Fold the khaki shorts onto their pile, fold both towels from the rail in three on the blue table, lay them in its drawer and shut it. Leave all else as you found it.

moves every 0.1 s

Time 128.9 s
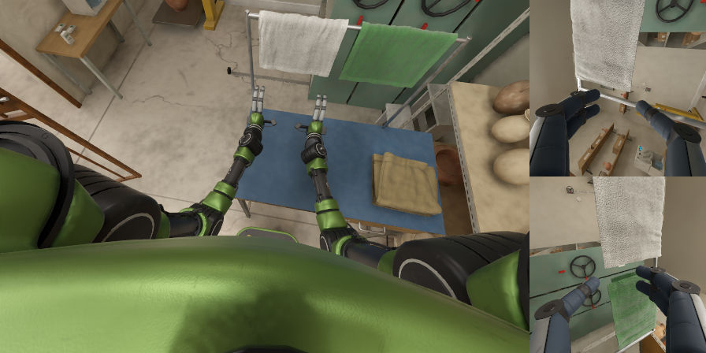C569 R557663393516457589492410458050t500466646i512533647m488533647e554654250 L497663404515457589508590542049t500534645i512467647m488467647e452654268

R505489535503500500500 L504488535
R505489535 L505489535503500500500
R504489534502500499500 L505488535
R504490532502500499500 L504489533502500500500
R504491529 L504490529502500500500
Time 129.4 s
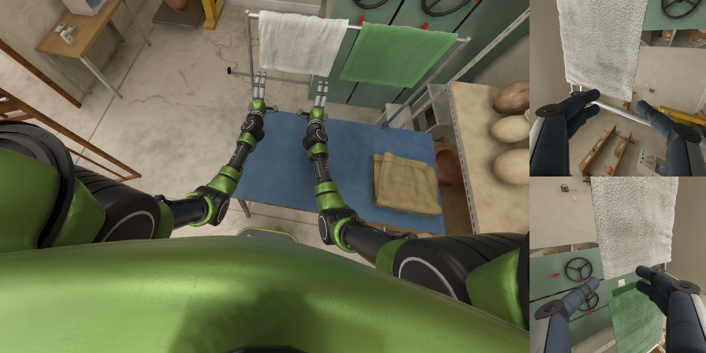C569 R559659407515454588492411455050t500466646i512533647m488533647e553651264 L498658418515454588508589545049t500534645i512467647m488467647e457651281

R503493522502500500500 L503492522
R502494516 L503494516
L501496509501500500500
hold
L500498500
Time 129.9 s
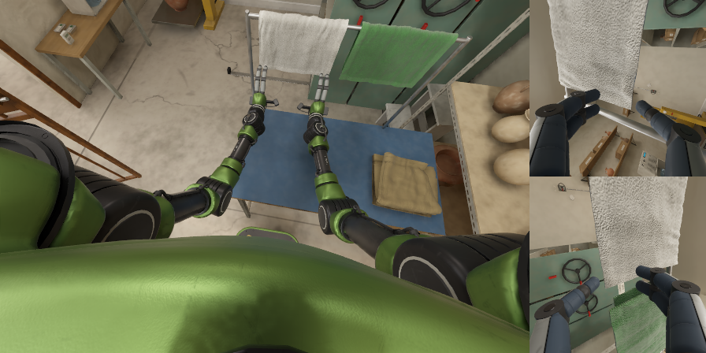C569 R560658412515453587492412454050t500466646i512533647m488533647e553648271 L499657423515453587508588546049t500534645i512467647m488467647e459648287

hold
R500499499
hold
R500499500
R501499501 L500499501
R501498504 L501498503
R502498507 L502497507
